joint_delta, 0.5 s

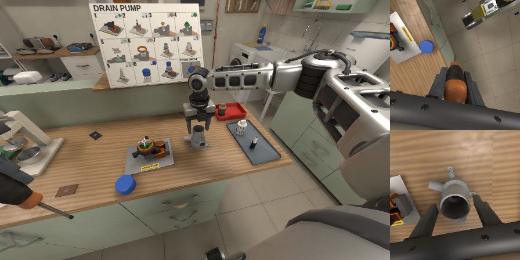R joints 93 38 -103 91 92 -79 56, 485 -178 97, 0 0 -100, -7 -100 0, 66. L joints 110 59 -77 132 -60 104 126, 280 200 287, -2 -1 -100, -74 67 1, 29. Torso joints 456. Base. Head -20 44. Camera 117 -28 473, 68 -25 -69, -34 -94 0

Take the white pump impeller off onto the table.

R551410523470549455702488 L502499501498502502501471 T499 B500500500 E501500
